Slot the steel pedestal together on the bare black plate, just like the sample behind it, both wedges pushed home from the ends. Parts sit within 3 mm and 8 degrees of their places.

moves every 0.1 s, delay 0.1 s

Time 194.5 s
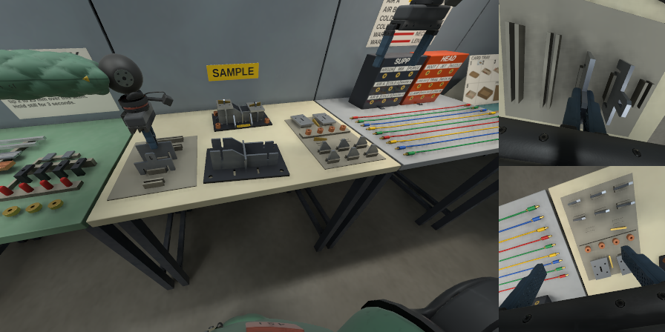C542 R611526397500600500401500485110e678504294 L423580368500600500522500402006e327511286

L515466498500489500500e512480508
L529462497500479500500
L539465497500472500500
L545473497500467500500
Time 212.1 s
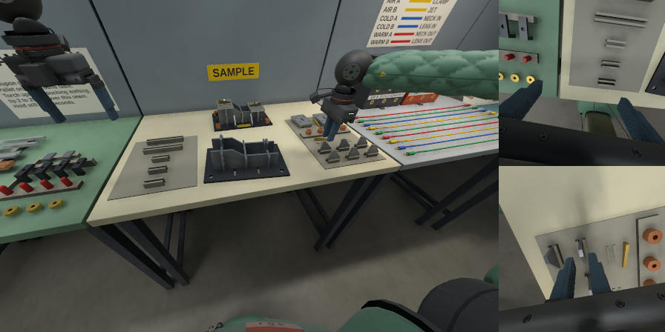C542 R572579380500600500478500598020e676519308 L405545347500600500599500511110e320498253

hold
R499498499 L500500500
hold
hold
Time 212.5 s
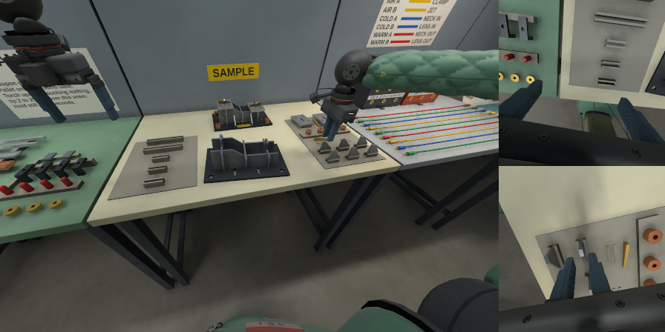C542 R572579380500600500478500598020e676519309 L405545347500600500599500511110e320498254

L500499499
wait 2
R500506499
R501513499
R501517499
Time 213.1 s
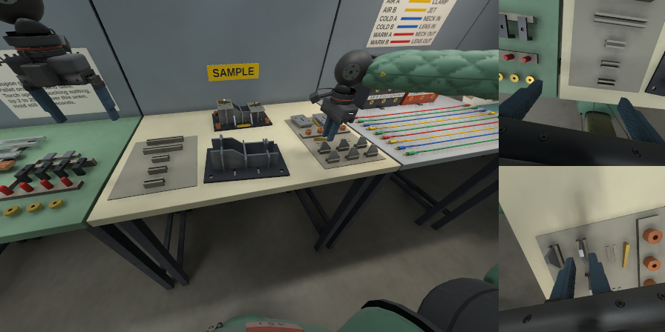C542 R572580380500600500478500598020e676519309 L405545347500600500599500511110e320498254

R501515500
R500509499
R500502499
hold
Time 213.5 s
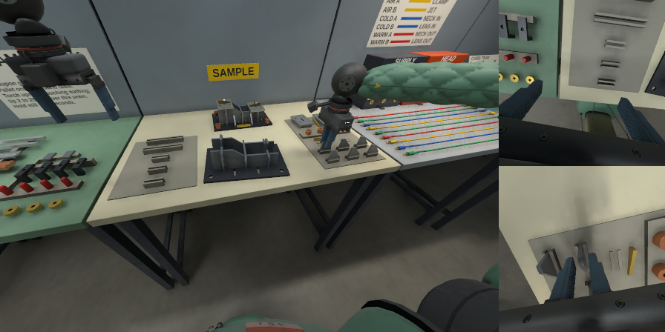C542 R572586380500600500478500598020e676522309 L405545347500600500599500511110e320498254

R500498499500501500480
hold
hold
hold
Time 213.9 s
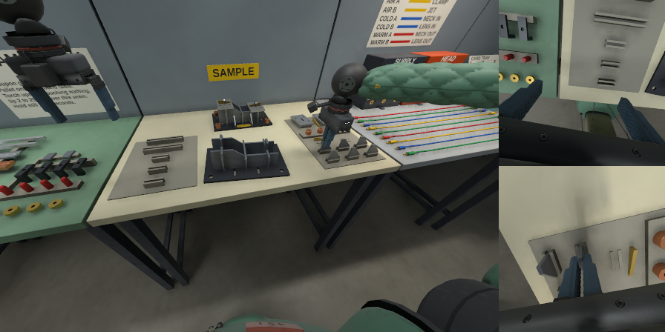C542 R572586380500600500479500598006e676522309 L405545347500600500599500511110e320498254

hold
hold
R500489499
R496479499500498500500
R481473499500491500500e486480514
